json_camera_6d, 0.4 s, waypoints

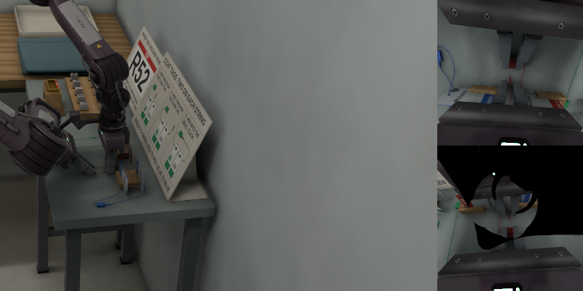R -336 61 1897, 59 57 57, 30 50 -81, 13. L -286 58 1914, -12 86 49, -32 -50 80, 15. Base. Camera 1050, 12 -86 -50
{"right": {"position": [-0.336, 0.061, 1.897], "rotation": [0.751, -0.648, -0.126, 0.299, 0.505, -0.810], "gripper": 0.013}, "left": {"position": [-0.286, 0.058, 1.914], "rotation": [-0.941, 0.065, -0.332, -0.319, -0.503, 0.803], "gripper": 0.015}, "base": [0.000, 0.000, 0.000]}

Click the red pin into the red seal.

{"right": {"position": [-0.336, 0.062, 1.898], "rotation": [0.752, -0.647, -0.125, 0.299, 0.505, -0.810], "gripper": 0.000}, "left": {"position": [-0.284, 0.060, 1.915], "rotation": [-0.913, 0.102, -0.395, -0.390, -0.498, 0.775], "gripper": 0.012}, "base": [0.000, 0.000, 0.000]}
